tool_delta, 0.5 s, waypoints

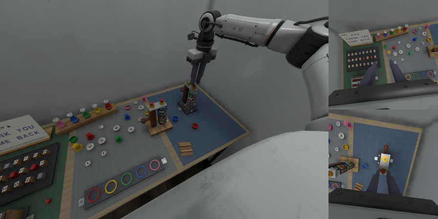R 168 341 508, 0 100 0, 91 0 42, 26. L -442 222 111, -16 93 34, 91 0 42, 49. Base. Head -25 48. Camera 1357, 0 74 67, 100 0 0

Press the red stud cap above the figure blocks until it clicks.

R500500500500500499476 L501501501500500500500 B500500500 E500500
